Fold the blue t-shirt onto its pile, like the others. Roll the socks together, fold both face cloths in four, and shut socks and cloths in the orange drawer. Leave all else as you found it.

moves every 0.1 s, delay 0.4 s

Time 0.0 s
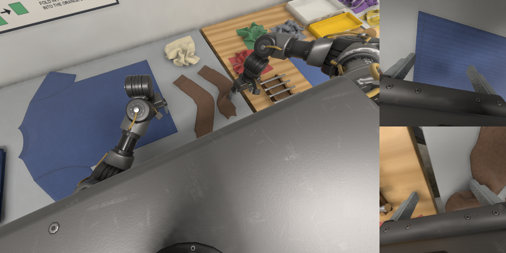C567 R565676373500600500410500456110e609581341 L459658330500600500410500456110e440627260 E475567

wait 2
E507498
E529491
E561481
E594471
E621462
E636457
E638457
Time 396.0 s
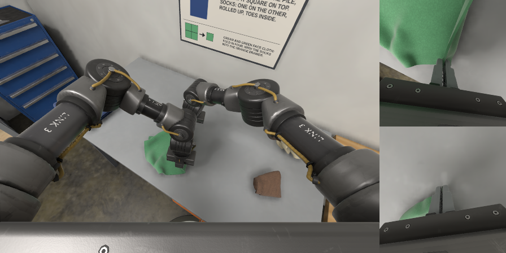C554 R503670381499596529598507480003e547575328 L489670321494600501598506480004e445564330 E500554

R509481487497514501500 L483481500499514500500
R509481485497514501500e512487504 L483480500499514500500
R507480482496514502500e511481505 L484480500500514500500
R506479480496514502500e510477505 L483480500500514499500
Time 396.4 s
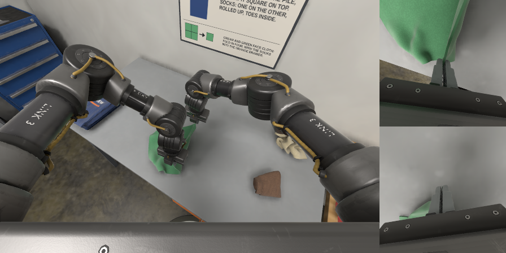C554 R507664378504597525593506463003e551571330 L482664321495600502593505463004e438556332 E500554

R505479479497514501500e508475504 L483479501499514499500
R505479478497514501500e507474504 L484479501499514500500
R504479478496514502500e508474503 L485479501500514500500
R504478478496514502500e507473502 L485478501500514500500
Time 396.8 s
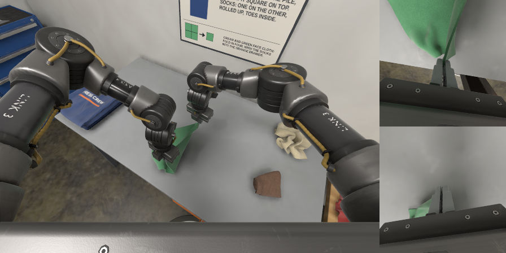C554 R511655372507598520583506444003e557565332 L475655321496600502582505444004e430547332 E500554

R503478477496514502500e506470501 L485478501499514500500
R501478475497514502500e506467500 L485478501499514500500
R500477473497515502500e506469499 L484477502499514500500
R499476471497515502500e503467497 L484476502498514500500
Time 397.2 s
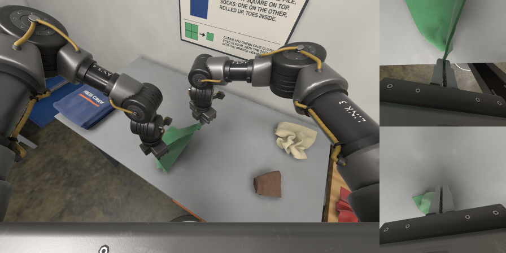C554 R514645363508599514569505427003e561553334 L468646321497600503568504427004e421538331 E500554

R499476471497515502500e502466496 L486476502498515499500
R498477471496514502500e504473496 L487477501499515499500
R497477472496514503500e506480496 L489477501499514500500
R496479473497515502500e505481496 L490480500499514500500
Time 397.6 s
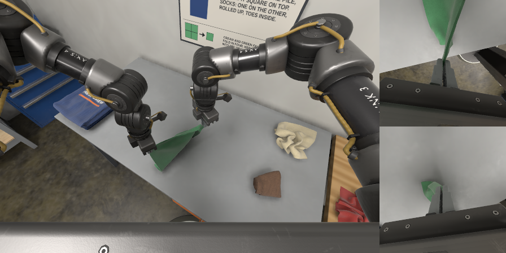C554 R515635351507599508549504413003e564541334 L460635322499600502549503413004e412529327 E500554

R496481476498512502500e501479495 L491481501499512500500
R495483479499509502500e501483496 L492482500500509500500
R495484480499509502500e501486496 L492484499500508500500
R495484481499509501500e501489497 L493485499500509500500
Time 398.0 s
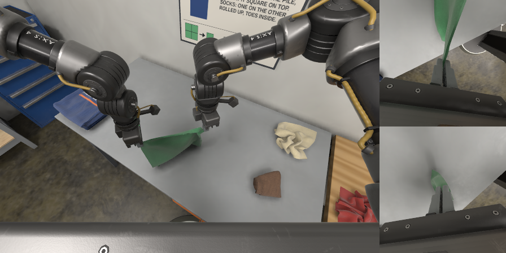C554 R514624339504600503529501404003e566528332 L454624322500600501528501404004e404520323 E500554

R495486482499508501500 L494486500500508501500
R495488484500508501500 L496488499500507501500
R498493491500505501500 L498493499500505500500
R499497497
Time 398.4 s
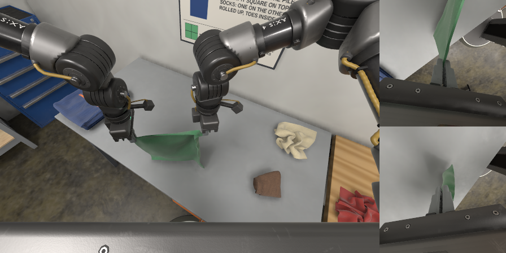C554 R513617330502600501514500401003e567521330 L451617322500600500514500401004e399514318 E500554

hold
hold
hold
L500499500
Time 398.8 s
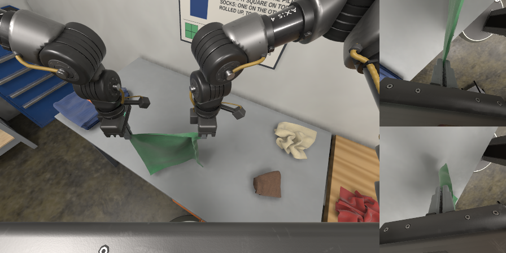C554 R511611323500600500502500400003e566518330 L448612322500600501502501400004e396510315 E500554

hold
hold
hold
hold
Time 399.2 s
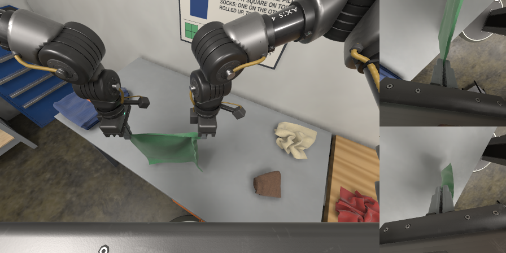C554 R511611323500600500502500400003e567518329 L448612322500600500502500400004e396510315 E500554

hold
hold
hold
hold
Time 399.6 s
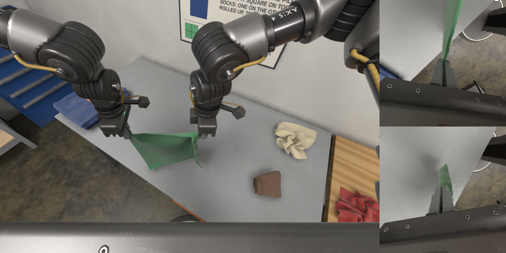C554 R511611323500600500502500400003e566518329 L448611322500600500502500400004e396510315 E500554

hold
hold
hold
hold
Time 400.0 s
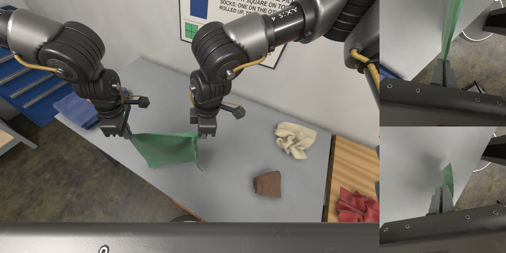C554 R511611323500600500502500400003e566518329 L448611322500600500502500400004e396510315 E500554

R501507501 L500506500
R502513502 L499512502499500500500
R502515503 L499514504
R502515505 L499514506
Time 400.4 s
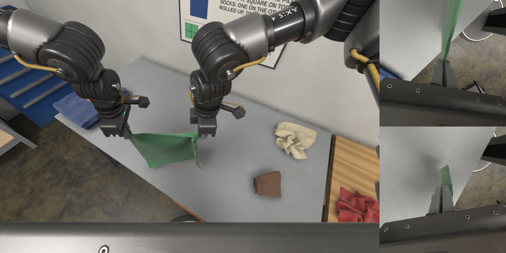C554 R511611323500600500502500400003e566518329 L448611322500600500502500400004e396510315 E500554

R502514508 L498514508e504509505
R501513510 L499513510
R501513513 L500513513
R500513517 L500513516
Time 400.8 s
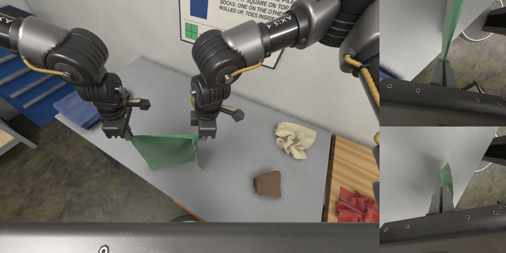C554 R511615324500600500502500400003e566521331 L448615323500600499502499400004e396513317 E500554

R500513519 L500513519
R500514520 L500514520
R500514519 L500514519
R500515519 L500515518
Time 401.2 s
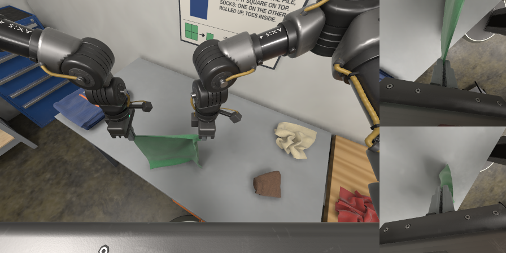C554 R512622328500600500502500400003e566527332 L447622327500600499502499400004e397518319 E500554

R500515519e495508501 L500515519
R500516520 L500516520
R500516521 L500516521
R500516521 L500516521e504521506
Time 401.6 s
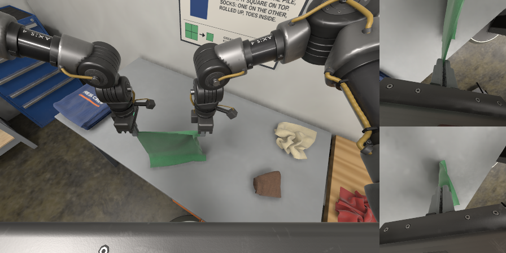C554 R511628337500600500502500400003e566532333 L447628336500600499502499400004e399523321 E500554

R500516520 L500516520
R500516519 L500516518
R500515517 L500515517
R500514517 L500515517
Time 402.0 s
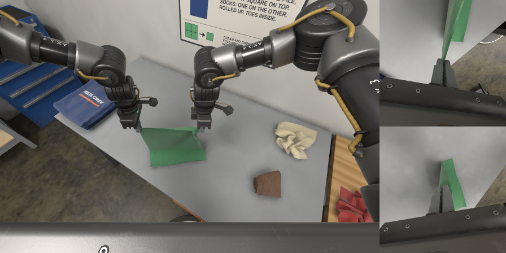C554 R511635346500600500502500400003e563536333 L447635345500600499502499400004e402529324 E500554

R500515517 L500515517
R500515517 L500515517
R500515516 L500514516
R500515515 L500514516
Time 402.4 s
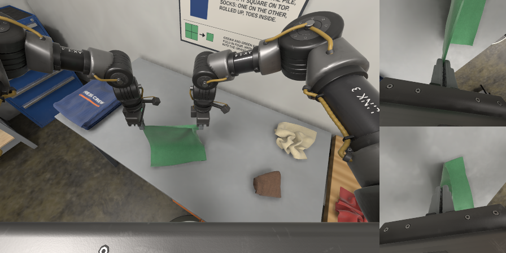C554 R511642353500600500502500400003e560542334 L447642352500600499502499400004e405537326 E500554

R500514515 L500514515
R500513513 L500513513
R501507509 L500508508
hold
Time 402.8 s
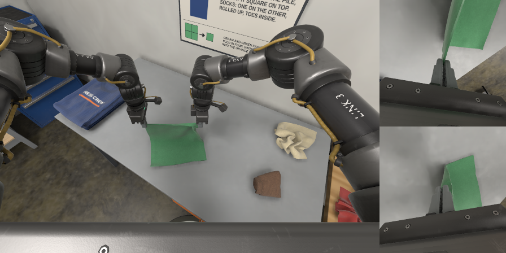C554 R511649361500600499502499400003e556548334 L447649360500600499502499400004e409543328 E500554

hold
R500499499
hold
hold
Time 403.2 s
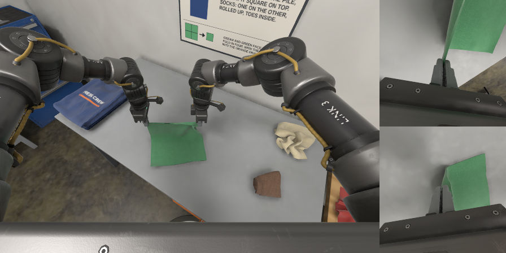C554 R511655367500600500502500400003e552553333 L447654366500600499502499400004e413548329 E500554

L500500501
hold
hold
hold
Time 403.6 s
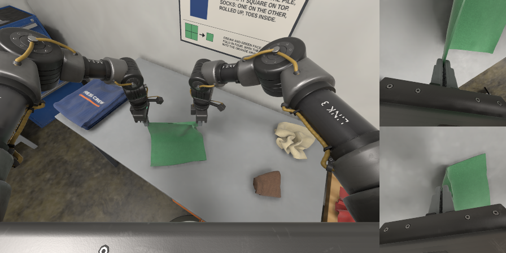C554 R511654367500600500502500400003e552553333 L447654366500600499502499400004e413548330 E500554

R501501497502500500500 L501500493502499500500
R501502494504500500500 L502500486504499500500
R501503491504499501500 L502500482505499500500
R502504490504499501500 L503500481505499500500e485501497
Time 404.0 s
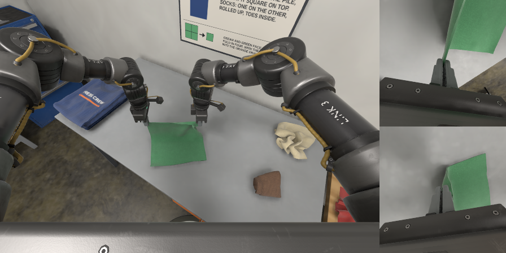C554 R511655367500600500502500400003e552553333 L447654366500600499502499400004e413548330 E500554

R502505490505499500500 L503500481505499500500e484508496
R502505489505499500500 L503501481505499500500
R502507487505499501500e509500501 L503503480505499500500
R503509486505499501500 L504507478505499500500
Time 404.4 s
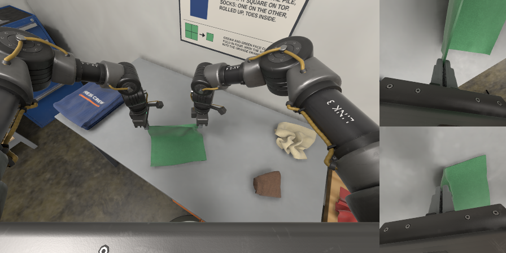C554 R511656364500600505503505400003e555553333 L448654360500600505503505400004e409547329 E500554

R504511484506499500500 L504511477506498501500
R505513483506499500500 L505514477506498501500
R504513484506499500500 L505516478506499500500
R504513485506499500500 L504517480506499500500
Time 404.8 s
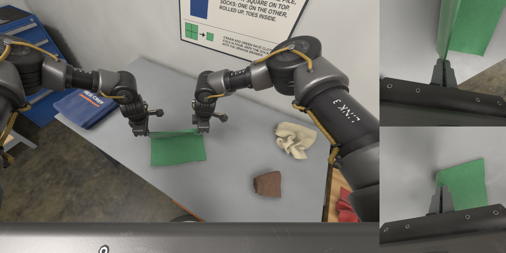C554 R512658360499599512504512401003e560553334 L449655353500599512504512401004e404549327 E500554

R504513487506498500500 L503516481505499500500
R503513488506498501500e506515498 L503514483505499500500
R503513489506499501500e508520497 L503514485506499501500e504521499
R503512490506499500500e506518497 L503514486506499501500e502527496
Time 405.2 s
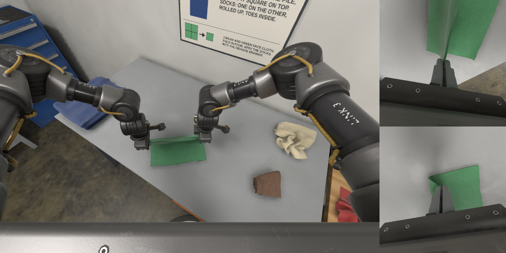C554 R514664352498598521506521403003e562556334 L451661342498597522507523403004e404554326 E500554

R503512491505499500500e503516497 L503514487505499500500
R502511492505499500500e506516497 L502513488505498500500
R502510493505498500500e507518496 L501513490505498501500
R502510493505498501500e507518495 L502512491505498501500
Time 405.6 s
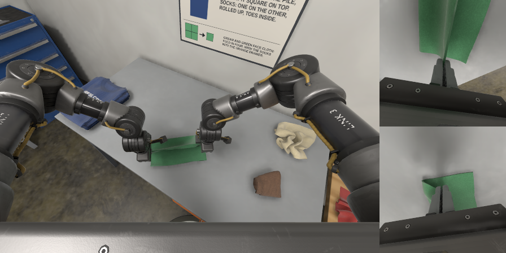C554 R516670347497595530508530405003e565563333 L453668335497595531508531405004e406563326 E500554

R502510493505498501500 L502511492505498501500e507519497
R502508494505498500500 L501509493504499501500e503519495
R501504496503499500500 L500506496503499500500
hold
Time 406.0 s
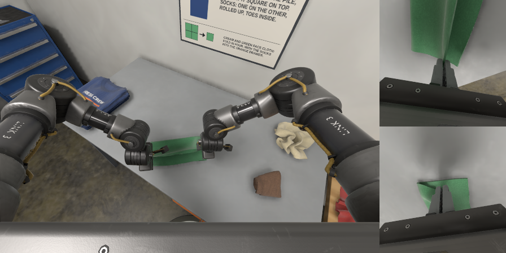C554 R517674344496593537510537408003e568570331 L454674330496593537510538408004e409572325 E500554

R500500500 L500500500500500500500
hold
hold
hold
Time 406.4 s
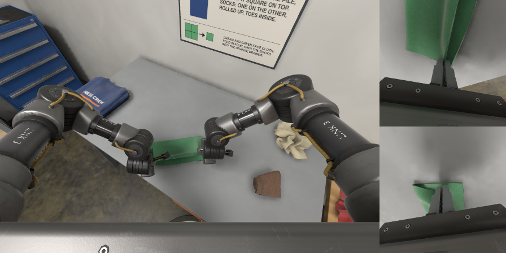C554 R517677342494591542511542410003e568574330 L454677328494591542512542410004e411579323 E500554

R500502498 L500501498
R500504497 L500503496
R501504496501500500500 L500504495
R501502496501500500510e504508497 L501503496500500500505
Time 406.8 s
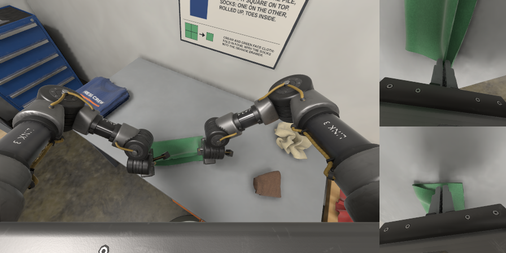C554 R517677342494591541511542410003e568574330 L454677328494591542512542410004e410579323 E500554

R501501497500499500506 L500501497
R501500498500500500513 L500499497500500500512
R500499497 L500499497
R499499497500500500508 L500499498500500500505
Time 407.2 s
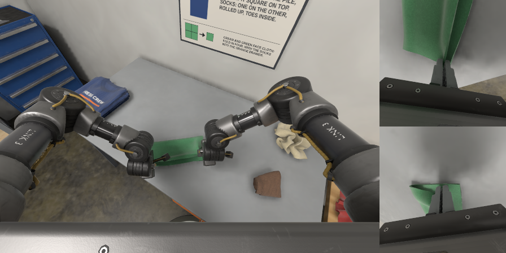C554 R517678340494591542511542410003e569576330 L455678326494591542512542410004e411580323 E500554

R499499497 L501499497
R500498495500500500513 L501497496500500500505
R501496495 L501496495
R501494496500500499505 L500494496500500500505
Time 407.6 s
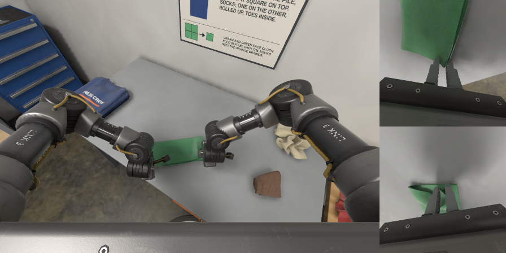C554 R518678339494591542511542410013e570577329 L455678325494591542512542410021e411581323 E500554

R502490496497500499500 L499491496497500500500
R502486497494500499505 L498487496493500499505
R504482498492500499500 L497483496492500499500
R505480498491500499500 L496479498492499499500
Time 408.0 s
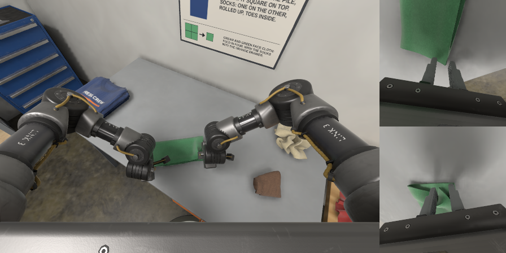C554 R518677338494591542511542410031e570577329 L455677323495591542512542410031e412581323 E500554

R507480501491500499500 L492479498491494499500
R510481502491500499503 L488480500490488498503
R515482507490500499500e515478502 L481480503490485497500
R519481512490500499500 L475479507491484497500
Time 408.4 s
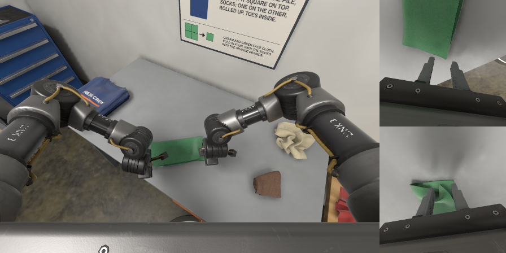C554 R519672336496594535512535407036e571572331 L454672322496594535512535407036e410575324 E500554

R522481515490500499500 L470479509491485497500
R523482515491500499500 L469480509491486497500
R515489510494500500500 L481487506494491498500
R505496504 L494496502
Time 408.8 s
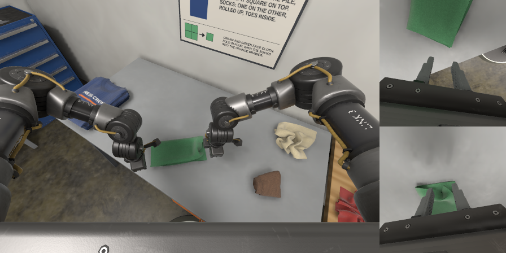C554 R524662339498598520513520403039e577563332 L447661322495598519530519407039e401565324 E500554

hold
hold
hold
hold
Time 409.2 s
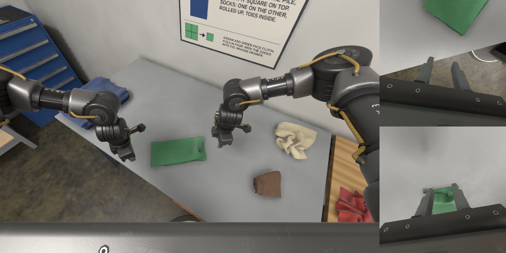C554 R532656344498600509513509401039e585556332 L437655325496600508546508412039e387557318 E500554

hold
R500501499500500499500
L500500500
R500500500
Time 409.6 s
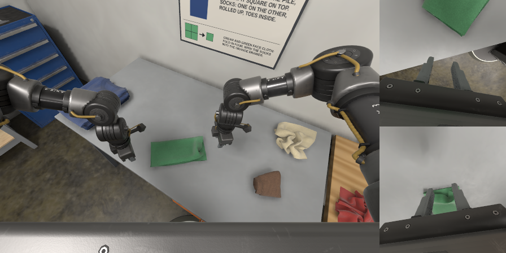C554 R532656344498600509513509401039e585556332 L437655325496600508546509412039e386557318 E500554

hold
hold
R490502503499506502497 L507506507499503500503
R481504507498513504500 L514512514498506499500
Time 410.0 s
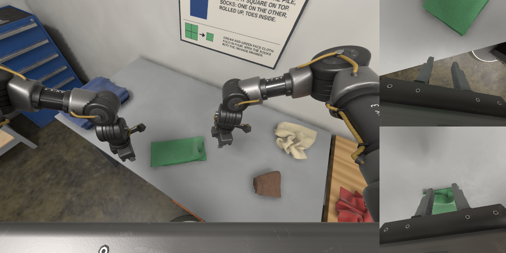C554 R532657344499600509513509401039e585556332 L437655325496600508546509412039e387557318 E500554

R479506508498515505496 L515514516497507499500e515505508
R479506508498515505492 L514515515497507499500
R479506507497515504500 L514514514498506499500
R480506506498515504496 L513513511498506499500
R480507505498515505500 L511513509497506499500
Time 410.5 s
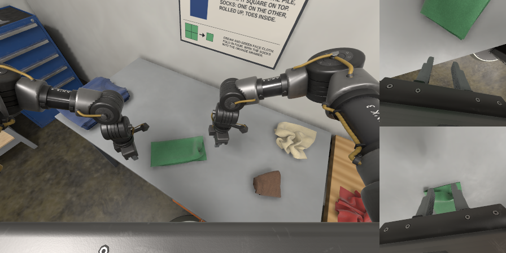C554 R528657345497600507503507400036e582558333 L440657329497600506542507410042e389559320 E500554

R480509504498514505500e490511499 L511514509498506499503
R482509505500513504500e490510499 L510514508499504499500
R483510505502513504495e490511499 L509514506
R483510505502513503500e491512498 L508514505
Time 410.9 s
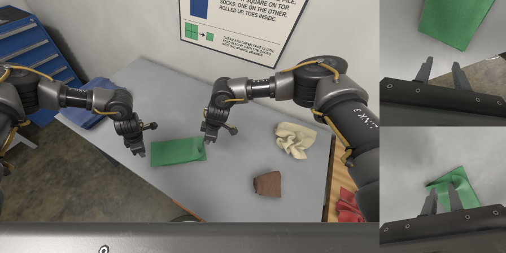C554 R519659348493600505483503402024e577563332 L445663334499600503534503406042e396562322 E500554

R483511504502513503500 L507513506
R483512503502512504500 L507513505
R484513503503512504495 L507513504
R484514502503512504500 L507514502
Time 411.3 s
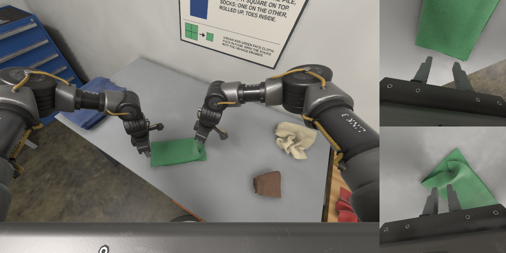C554 R511664350487599506462500407019e572568332 L450669338500600499527500404045e402566324 E500554

R486513501502511503500 L505513501
R492508501501507502500 L502507501
L501502500
L501500500500500500497
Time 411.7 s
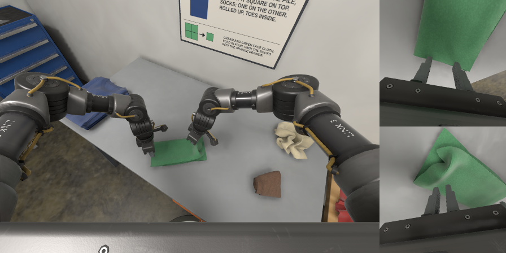C554 R503670352483598512443500418014e568574330 L454676340500600500527500404045e407570325 E500554

hold
hold
hold
hold
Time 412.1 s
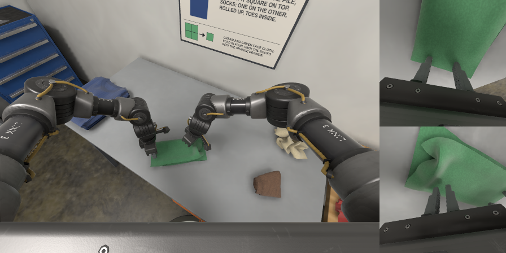C554 R499673352482597516434500425014e566579329 L455680341500600500527500404045e409573325 E500554

hold
L500501500500500500503
hold
L500502499
L500502499500500500497
L500502500
